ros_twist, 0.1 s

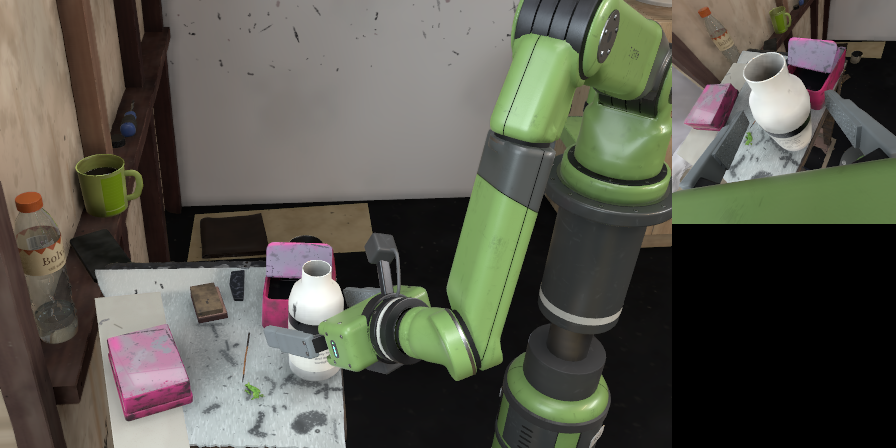R 379 152 75, 53 -70 -47, -80 -60 0, 104. Camera 399 790 608, -5 -84 -54, -100 4 3

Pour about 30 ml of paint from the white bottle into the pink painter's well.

twist: {linear: {x: 0.003, y: -0.005, z: 0.000}, angular: {x: 0.00, y: 0.00, z: 0.00}}
gripper: {position: 0.104}
